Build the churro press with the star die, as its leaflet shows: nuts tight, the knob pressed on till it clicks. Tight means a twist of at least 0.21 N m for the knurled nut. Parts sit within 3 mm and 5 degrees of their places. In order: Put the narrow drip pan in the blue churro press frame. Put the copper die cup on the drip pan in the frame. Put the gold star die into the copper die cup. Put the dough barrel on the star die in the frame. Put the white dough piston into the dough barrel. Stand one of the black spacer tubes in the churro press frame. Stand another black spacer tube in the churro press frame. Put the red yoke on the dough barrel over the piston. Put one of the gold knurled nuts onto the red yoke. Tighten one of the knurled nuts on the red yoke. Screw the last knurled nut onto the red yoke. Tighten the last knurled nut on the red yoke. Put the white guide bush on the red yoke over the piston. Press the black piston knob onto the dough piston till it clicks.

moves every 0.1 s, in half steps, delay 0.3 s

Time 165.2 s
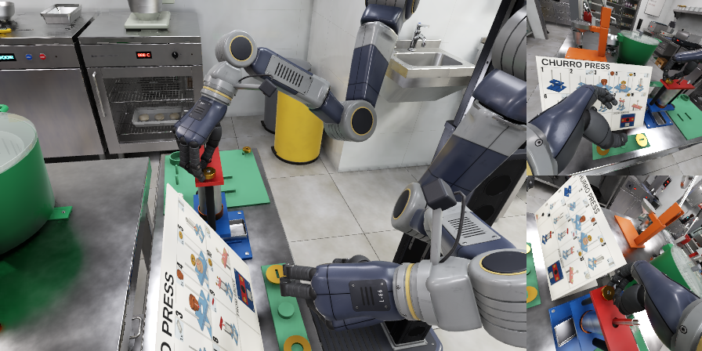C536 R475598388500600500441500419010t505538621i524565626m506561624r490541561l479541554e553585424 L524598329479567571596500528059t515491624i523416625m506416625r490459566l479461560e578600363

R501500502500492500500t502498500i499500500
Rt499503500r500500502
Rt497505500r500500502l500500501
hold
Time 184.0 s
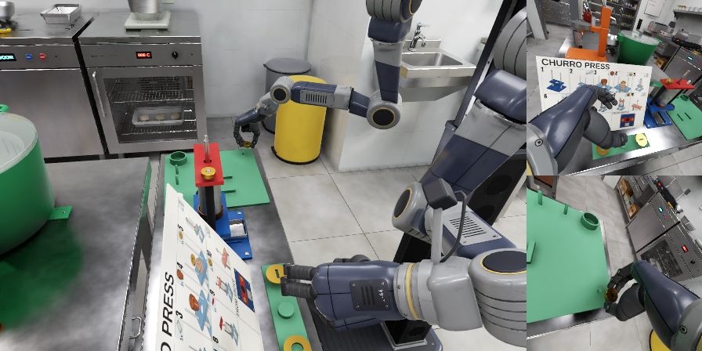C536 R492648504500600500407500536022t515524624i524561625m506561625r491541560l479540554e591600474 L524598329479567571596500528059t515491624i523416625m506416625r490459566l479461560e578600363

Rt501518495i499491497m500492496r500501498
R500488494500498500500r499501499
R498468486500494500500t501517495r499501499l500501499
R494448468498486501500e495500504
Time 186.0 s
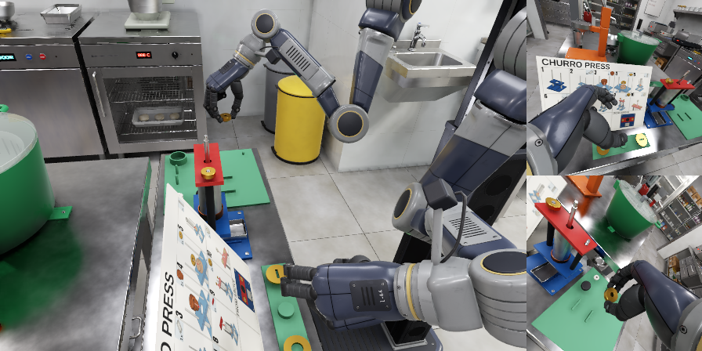C536 R478595444498600500412498452021t515525624i524561625m506560625r490542556l478542551e553591434 L524598329479567572596500528059t515491624i523416625m506416625r490459566l479461560e578600363

R483492415498488501500t500515497i498493498m500493498r500501499
R487508435t500513497m500494498
R494522463t500515497m500493497
R498522486t500513497m500494497
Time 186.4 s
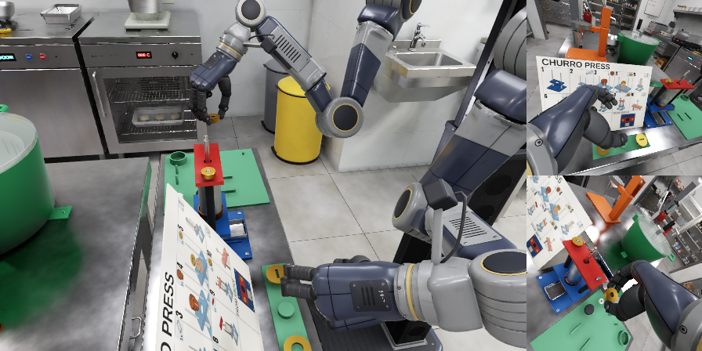C536 R473587423498600500424498435021t515525624i524561625m506560625r490542556l478542551e548585427 L524598329479567572596500528059t515491624i523416625m506416625r490459566l479461560e578600363

R502510499t500512497i499494498
hold
hold
hold
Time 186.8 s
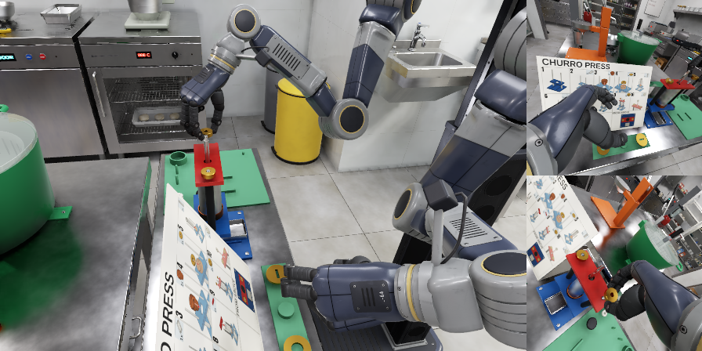C536 R472591415498600500425498434021t515524624i523561625m507560625r490543556l478542550e551586427 L524598329479567572596500528059t515491624i523416625m506416625r490459566l479461560e578600363

hold
hold
R501500504
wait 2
R503498503
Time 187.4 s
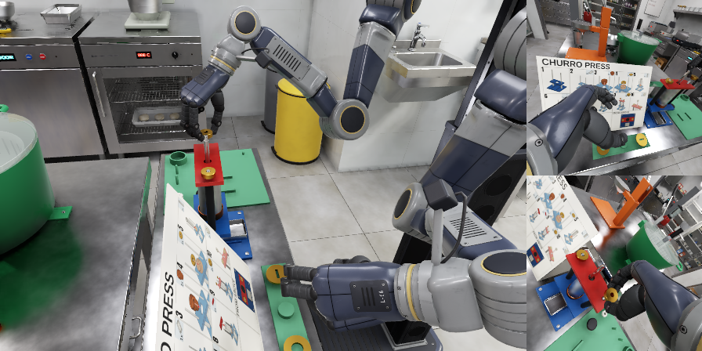C536 R472591416497600500424498435022t514524624i523561625m507561625r490543556l478542550e551587427 L524598329479567572596500528059t515491624i523416625m506416625r490459566l479461560e578600363

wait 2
R501502502
R501504502502500499500
R500506500500500497500e499494493
R498504501e498494491
Rt502513497e497498497
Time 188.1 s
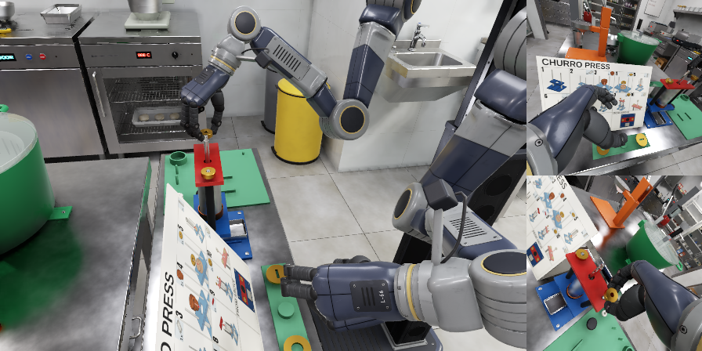C536 R472592416498600500424498435022t514524624i523561625m507561625r490543556l478542550e551587428 L524598329479567572596500528059t515491624i523416625m506416625r490459566l479461560e578600363

R501500502
R503502500500500500500
R503506500
R501510502
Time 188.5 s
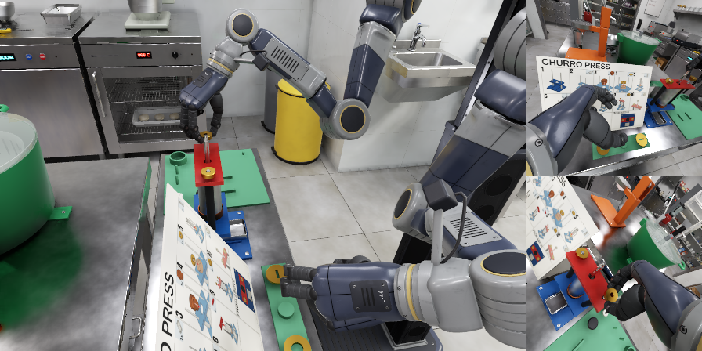C536 R471593416499600500424499435022t515524624i523561625m507561625r490543556l478542550e551586427 L524598329479567572596500528059t515491624i523416625m506416625r490459566l479461560e578600363

R503510503
Rt500514497
Rt500516497i499493498m499494498
Rt500517496i499492498m499493498
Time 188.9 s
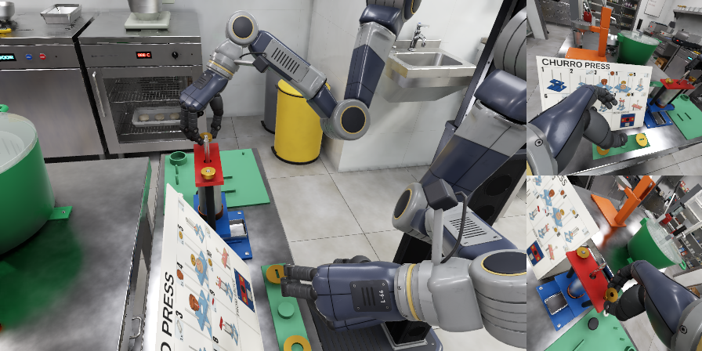C536 R471594415499600500424499435021t516524624i523561625m507560624r490543556l478542550e552587427 L524598329479567572596500528059t515491624i523416625m506416625r490459566l479461560e578600363

Rt500518495i499491497
hold
R501502504
R501496504
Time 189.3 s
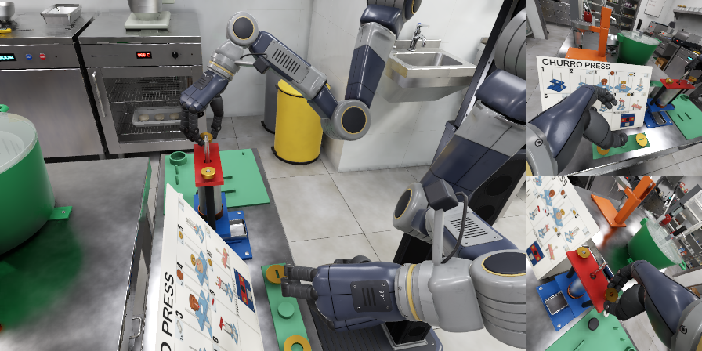C536 R472594415498600500424499435021t516524624i524561625m506560624r490543556l478542550e552587427 L524598329479567572596500528059t515491624i523416625m506416625r490459566l479461560e578600363

R503492503
R503488503t500514497i499493498m500493497
Rt500511497i499494498m500494497
hold
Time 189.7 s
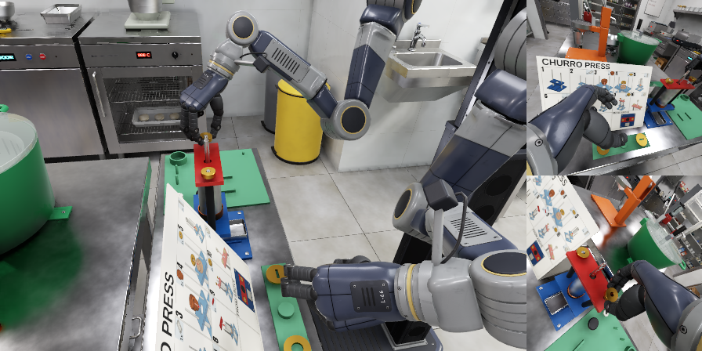C536 R472594416499600500424499435021t515525624i524561625m506561625r490543556l478542550e551586427 L524598329479567572596500528059t515491624i523416625m506416625r490459566l479461560e578600363

hold
R501498502t501513498
hold
hold
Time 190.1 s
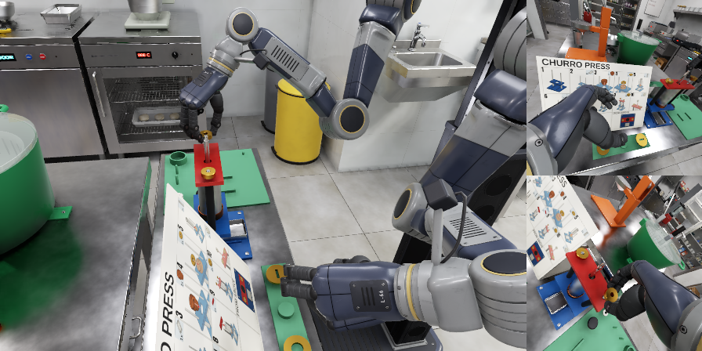C536 R472593416499600500424499435021t514524624i524561625m506560625r490543556l478542550e551586427 L524598329479567572596500528059t515491624i523416625m506416625r490459566l479461560e578600363

R498500501497500497500
R497502503493500495500
R500502503495500497500
hold
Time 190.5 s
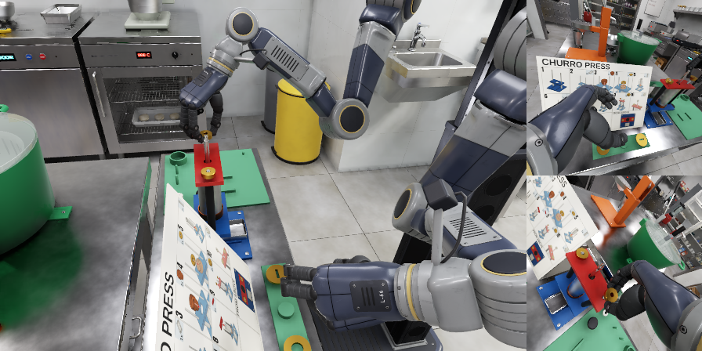C536 R471593416499600500424499435021t514524624i524561625m506560625r490543556l478542550e550586427 L524598329479567572596500528059t515491624i523416625m506416625r490459566l479461560e578600363

R503502503
R501506502
R501510502
R501508502
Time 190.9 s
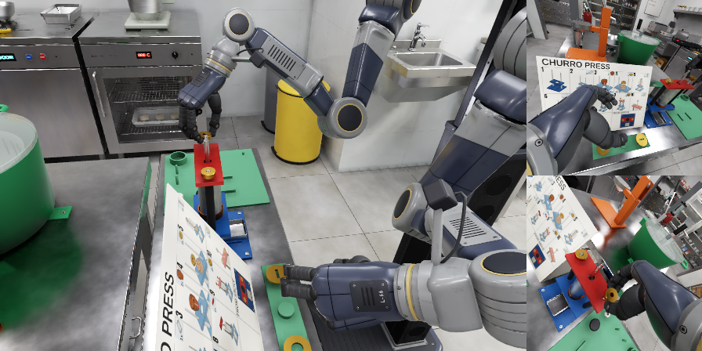C536 R471593416501600497424499435021t514524624i524561625m506560625r490543556l478542550e550586427 L524598329479567572596500528059t515491624i523416625m506416625r490459566l479461560e578600363

R501506502
hold
hold
hold
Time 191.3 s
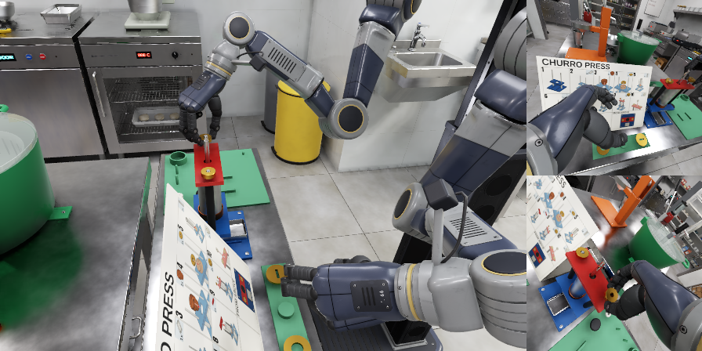C536 R471595416501600497424499435021t514524624i524561625m506560625r490543556l478542550e550586427 L524598329479567572596500528059t515491624i523416625m506416625r490459566l479461560e578600363

R505502503504502502500
R507506505505504503500t502513497
R505504503503506503500
R504500502501510502500t502514496
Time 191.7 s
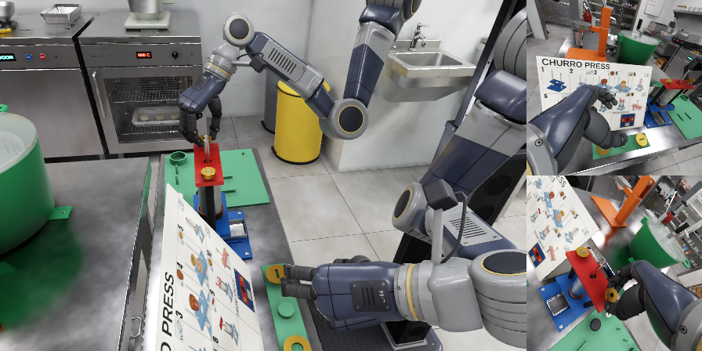C536 R471596416501600498424500435021t515524624i524561625m506560625r490543556l478542550e551587428 L524598329479567572596500528059t515491624i523416625m506416625r490459566l479461560e578600363

R504498502500520500500t502515496i498492497m499493497
R504498502500532500500t502516495i498491497m499492497
R503498503500548500500t502517496i498490497m500491497
R503498503500560500500e530500485
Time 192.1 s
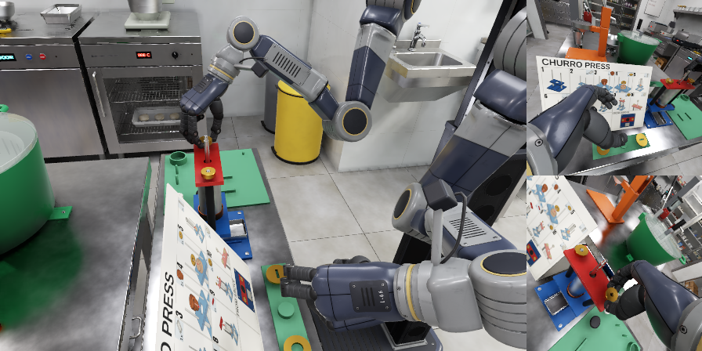C536 R471596416500600500418500442021t515525624i524562625m506561625r490543556l478542550e554588428 L524598329479567572596500528059t515491624i523416625m506416625r490459566l479461560e578600363

R503498500500556500500
R503498500500546500500
R503498500500528500500
R503498500
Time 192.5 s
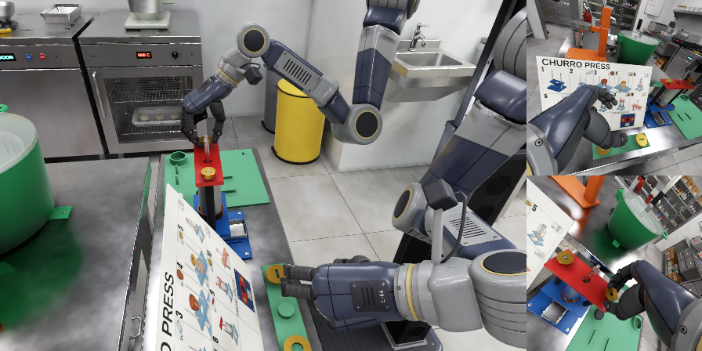C536 R471596416500600500402500478021t516526624i524562625m507561625r490543556l478542550e560589426 L524598329479567572596500528059t515491624i523416625m506416625r490459566l479461560e578600363

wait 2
Rt501509498i499495499m499495498
R503496500t500501500i500499500m500499500
Rt500498500i500501500m500502500
Rt500497500i500503500m501503500
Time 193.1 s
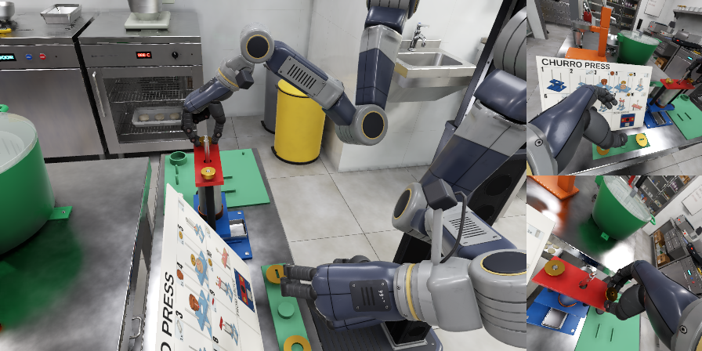C536 R471596416500600500400500491021t515525624i524562625m507561625r490543556l478542550e561588425 L524598329479567572596500528059t515491624i523416625m506416625r490459566l479461560e578600363

Rt500497500i500504500m500504500
R501498502t500494500i500509500m500511500r500499502l500499501
R491500502t500497500m500510499r500497503l500499503
R482502500t500499500m500506499r500498506l501498506
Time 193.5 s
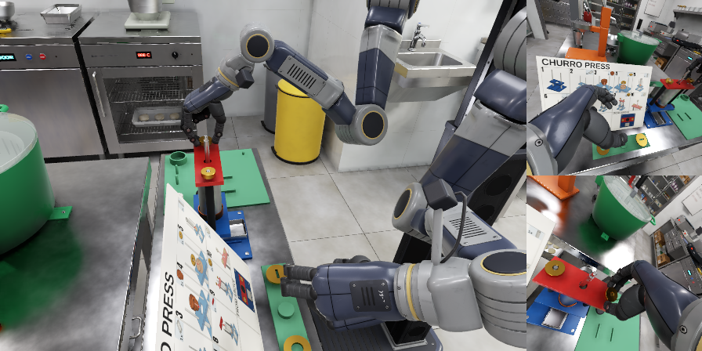C536 R472596416500600500400500490027t515523624i524565626m507564626r490543556l478542550e561588425 L524598329479567572596500528059t515491624i523416625m506416625r490459566l479461560e578600363

R485500492t500502500r500499504l501499504
R489500484
R486500483t502508499r500500502l500500502
R480500486t503510499
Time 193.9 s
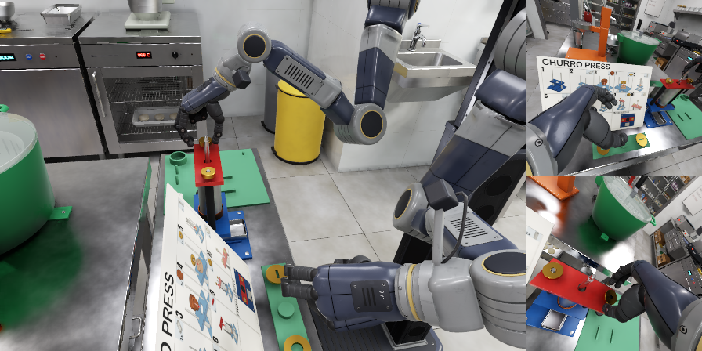C536 R469596416501600500400501490043t514515625i524573626m507574625r490540560l478540555e559587424 L524598329479567572596500528059t515491624i523416625m506416625r490459566l479461560e578600363

R476500494t501512499r500500502
R474500504t500513499r500500502l500500502
R478500514t497512499r500500502
R483498523t496509499r500500502
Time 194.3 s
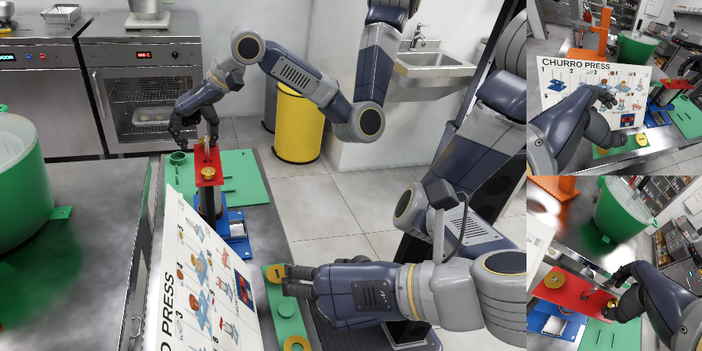C536 R466596412501600500400501490044t517514625i524573626m507573625r490540563l478539557e556585422 L524598329479567572596500528059t515491624i523416625m506416625r490459566l479461560e578600363

R492498528t495504499r500500502l501500501
R501500528t495500500
R508500525t498495500
R513500521t498492501
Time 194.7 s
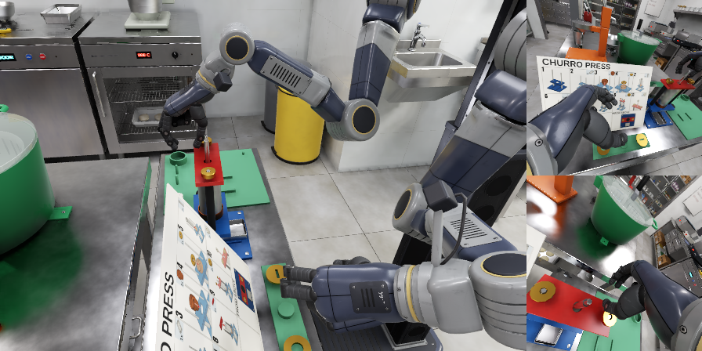C536 R461596414500600500400500491030t517528624i524573626m507573625r490540565l478539559e553584422 L524598329479567572596500528059t515491624i523416625m506416625r490459566l479461560e578600363

R520500514t500491501
R525500508t500491501e517508501
R527500501t501489502
R526500491t502489502
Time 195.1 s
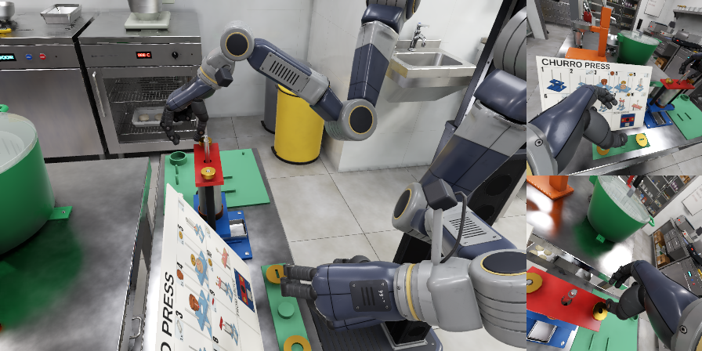C536 R463596419500600500400500491030t514528623i524573626m507573625r490540566l479539559e555586424 L524598329479567572596500528059t515491624i523416625m506416625r490459566l479461560e578600363

R521500482t504490501
R515500477t506494501
R505498475
R496498474t506502500
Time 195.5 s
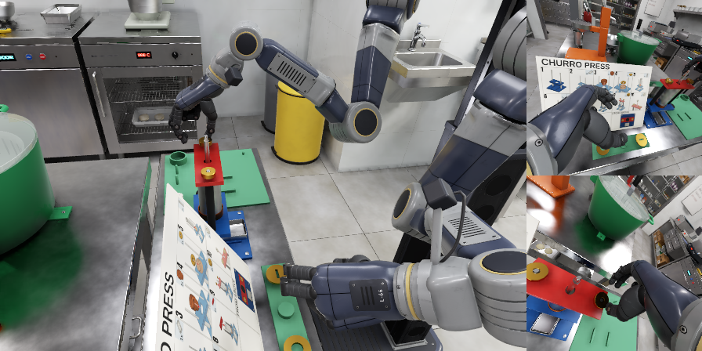C536 R467596419500600500400500491039t511519624i524573626m507573625r490540566l479539559e558587424 L524598329479567571596500528059t515491624i523416625m506416625r490459566l479461560e578600363

R489498481t503504500
R484498487t503507499
R480500496t500508499
R479500503t499509499
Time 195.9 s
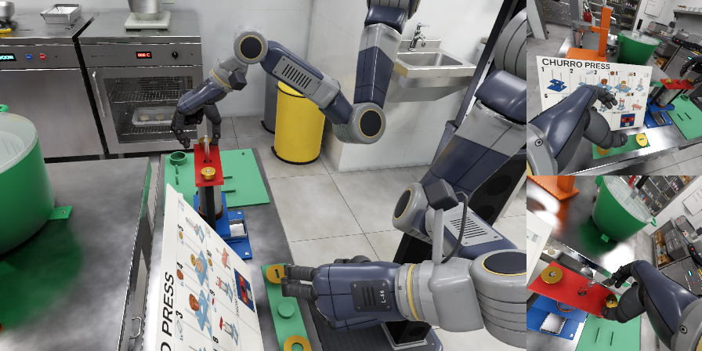C536 R468596414500600500400500490046t516512625i524573626m507573625r490540566l479539559e558586423 L524598329479567572596500528059t515491624i523416625m506416625r490459566l479461560e578600363

R479500513t497510499
R481498521t495509499
R489500528t493507499
R498500531t492503500
